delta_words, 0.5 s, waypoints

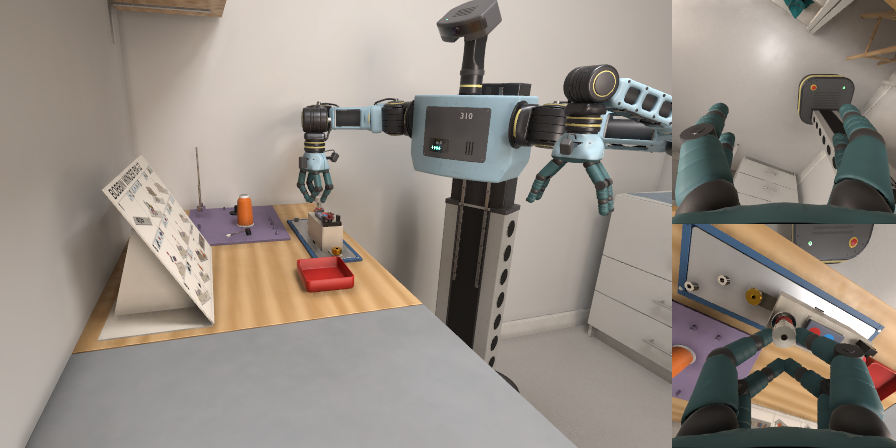R -58 278 1177, 0 100 -1, 70 0 -71, 17, tips 18 -16 130, 19 17 131, -19 5 127, -19 -5 127. L 469 187 805, 0 100 0, -71 0 70, 112, tips 19 66 131, 19 -66 131, -19 -66 131, -19 66 131. Base. Camera 406, 1 29 96, 100 -2 0

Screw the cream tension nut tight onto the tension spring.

R left 1 up 2 away 1 cw 6 tipright 1 close 12t501500500i500499500m500499500r500499500 L right 0 B500500500
